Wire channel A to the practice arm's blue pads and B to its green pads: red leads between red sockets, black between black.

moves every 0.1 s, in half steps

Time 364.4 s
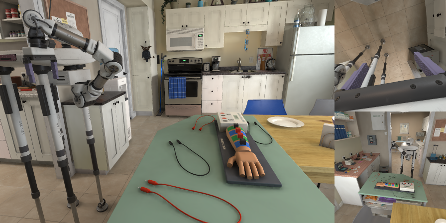C516 R370521457500600500478500403110e429505509

hold
B503500500
B511499501
B523497503
B534496504
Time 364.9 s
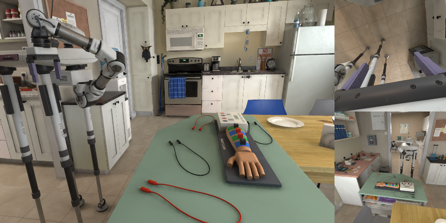C516 R376521456501600500478500402110e433505508

B544495505
B553495506
B560494506
B565494507
B568493507
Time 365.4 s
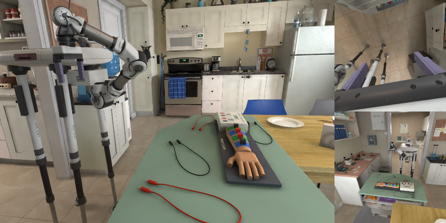C516 R407521448500600500480500402110e461505502

B569493508
B567493507
B564494507
B559494507
B552495506
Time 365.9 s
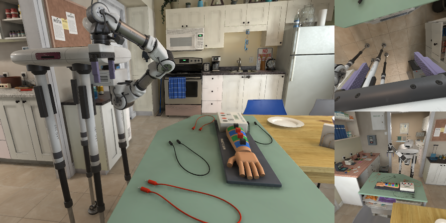C516 R442521440500600500483500401110e496505495

B543495505
B533496503
B522497502
B511499501
hold
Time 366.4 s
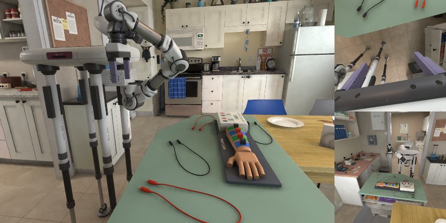C516 R456521436500600500484500401110e511505492

hold
hold
hold
hold
hold
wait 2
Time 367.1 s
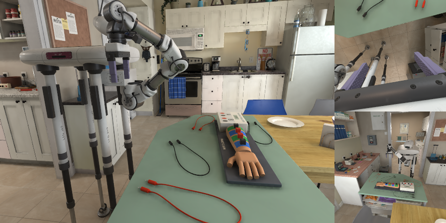C516 R455521437500600500484500401110e511505492

R500502500e504496500
Re506492501
Re508488501
Re510486502
Re513484501
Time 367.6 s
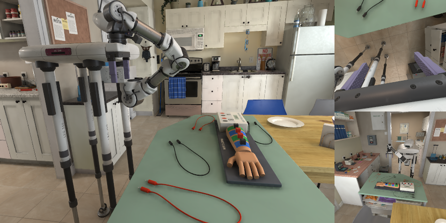C516 R455521437500600500484500401110e513503493

Re513482501
Re513480501
Re513478501
Re513478501
Re513478501
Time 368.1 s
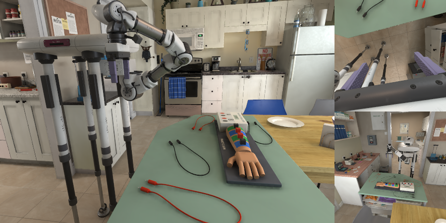C516 R455521437500600500484500401110e516497493

Re513478501
Re513476501
R501500498e513476501
Re511476500
Re511478500
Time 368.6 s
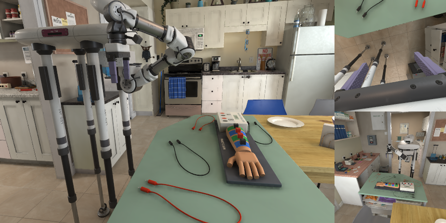C516 R455521437500600500484500401110e519491493

Re511478500
Re509476499
Re509476499
R500498500e509478499
Re507484499
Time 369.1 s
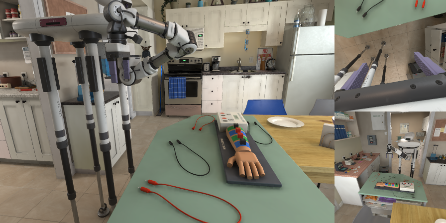C516 R455521437500600500484500401110e522485493

Re504488500
hold
Re502494501
hold
hold
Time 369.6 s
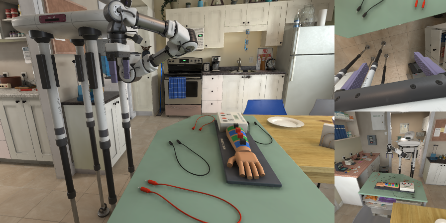C516 R455521437500600500484500401110e522483493

hold
hold
R511502505500490500460
R526504511500478500460
R547510522501460503460
R565514532500446504460
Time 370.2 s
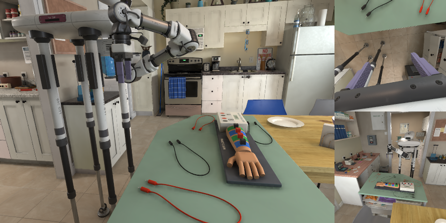C516 R460522439500600501499501400089e525483499

R579518540499434506460
R586520543498426506460
R591522546498424506461
R591522546498424506500
R592522544496422505500
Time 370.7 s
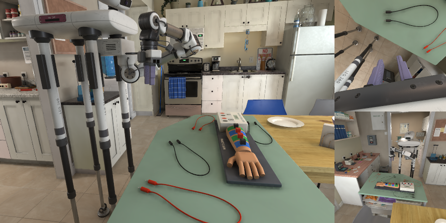C516 R483527450495600497560500420028e531486528

R592522544497422503500
R591522546497424503500
R590522545495424502500
R591522546496424500500
R592522544496424500500
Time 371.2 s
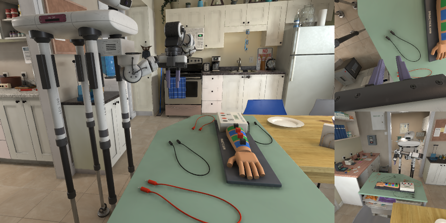C516 R506533462497599489598500478028e527488556

R592524544494424499500
R592526544494424499500
R591526546494422498500
R590526545494422498500
R590526545495424496500e475498537
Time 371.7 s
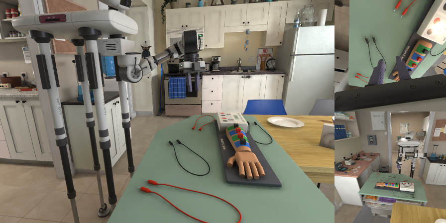C516 R530540474507599485588501547028e519488572

R591526546495424496500e488516528
R591528546495424496500e498530521
R591530546498422495500e499518513
R591530546499422493500
R591530546499424493500
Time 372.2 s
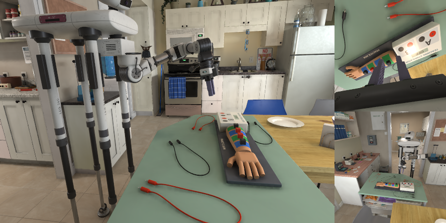C516 R554548486520598492537500593028e517491577

R591532546499424493500
R592534544499422493500
R590536543501422494500
R590536545502424494500
R591538546502424494500
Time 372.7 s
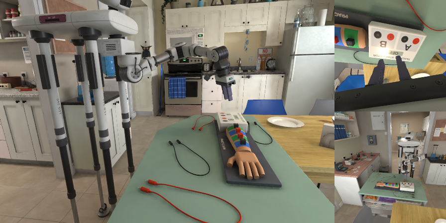C516 R578557498525596508469500595028e521491572

R592542544502422494500
R590548543502422494500
R589554542504424495500
R589560542506426496500
R585568541506428496500
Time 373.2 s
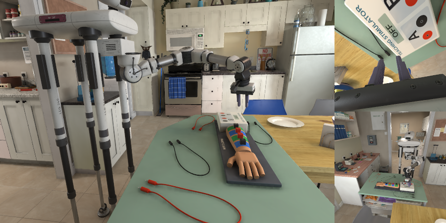C516 R602570510516595527415500553028e530500558

R569572532503442497500
R547570522503458499500
R526556511501476498500
R512540503501490498500
R504520500
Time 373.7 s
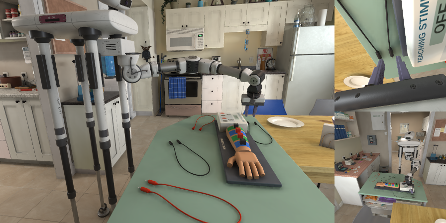C516 R613586516507594533402500521028e536512545

hold
hold
hold
R501508503
R499520508
R498536514
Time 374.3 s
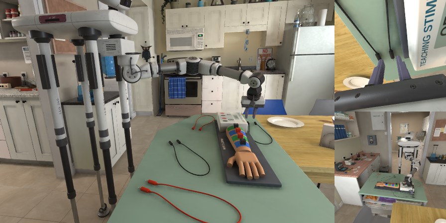C516 R614588516508594534402500521028e536514545

R499546517
R502544516
R503536512
R501526507
R500516504499500502500
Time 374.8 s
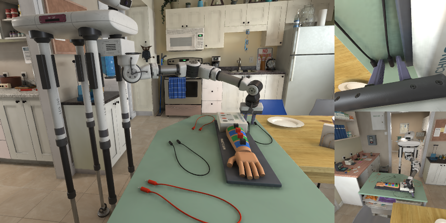C516 R614598520508594533402500521028e536519546

R501514503
R499514502500500500472
hold
hold
hold
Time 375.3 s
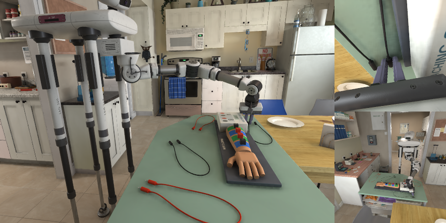C516 R613598520507594533402499521011e536519547

hold
hold
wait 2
R508496501
R506472501499502497500
R494432498497508497500
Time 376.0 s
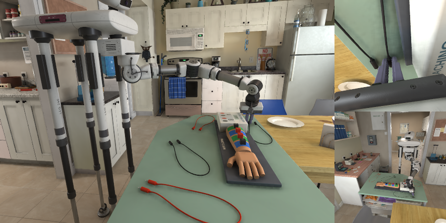C516 R614596520507594533402500522010e535517547

R478400495493516495500
R460386492489534495500e465426581
R441392486486550496500e452432597
R424414480485566500500
R412438478483574504500
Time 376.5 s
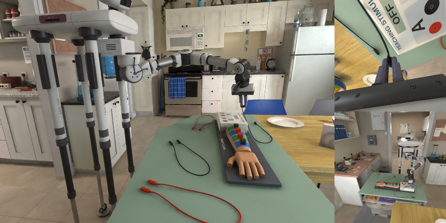C516 R602570517520596519416507554010e526500568

R407462478486578507500
R408478476490580509500
R413488474495580513500
R420492473500580515500
R429494472506580518500
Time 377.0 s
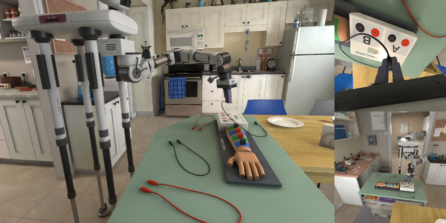C516 R579563511517599497470508595010e515498584

R436494471509578519500
R445494470513576521500
R454496470519576521500
R463498469524574521500
R470498468526572520500
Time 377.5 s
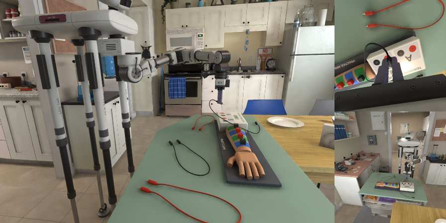C516 R566562503498600506538495592010e520498576

R479498467531572520500
R487498464533570519500
R493500465536570518500
R498500464538570514500
R500500463539568510500
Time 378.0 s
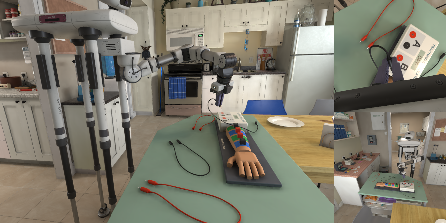C516 R563562494497592539587484547010e530494554

R503498462540568508500
R507500464541568507500
R509500463541568505500e502468409
R514500462540568502500e495464415
R517498460538570499500
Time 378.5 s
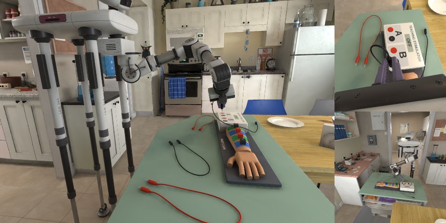C516 R565561484525572564597484481010e532488530

R521500461536570496500
R524498460535572493500
R526500459533572490500e496494474
R527502457529572488500e496492490
R529506458523574486500e498494506
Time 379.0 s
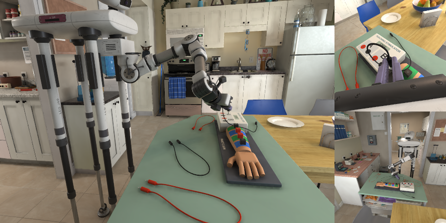C516 R571562474569550553563494423010e531486520

R531508459520572484500e507512529
R526516463515564485500e509520534
R521524470510554487500e509524534
R513528479505538489500e512532529
R507530490501522494500e511530520
